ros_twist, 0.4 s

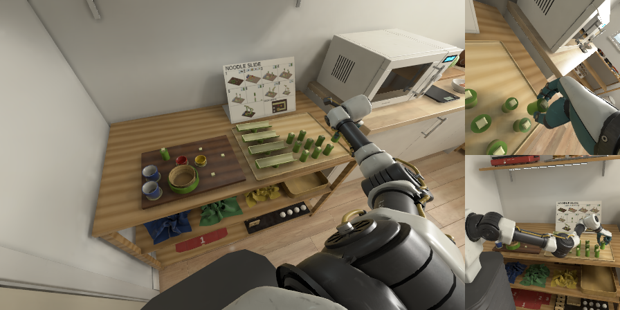R 375 -767 909, 1 -1 -100, 28 -96 1, 25, tips 16 27 125, 24 67 125, 6 66 126, -10 40 59, -21 40 54. Base. Head -29 47. Camera 76 -45 1451, 57 -32 -75, -48 -88 1

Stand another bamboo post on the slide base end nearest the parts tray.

twist: {linear: {x: 0.127, y: 0.197, z: 0.022}, angular: {x: 0.02, y: 0.01, z: 0.68}}
gripper: {position: 0.010}
thumb: {thumb_x: -0.002, thumb_y: 0.006, thumb_z: -0.003}
index: {index_x: 0.000, index_y: -0.005, index_z: 0.000}
middle: {middle_x: 0.000, middle_y: 0.000, middle_z: 0.000}
ring: {ring_x: -0.002, ring_y: 0.004, ring_z: -0.007}
little: {little_x: -0.001, little_y: 0.002, little_z: -0.005}
cmd_vel: {linear: {x: 0.000, y: 0.000}, angular: {z: 0.000}}
head: {pan: 0.00, tilt: 0.00}
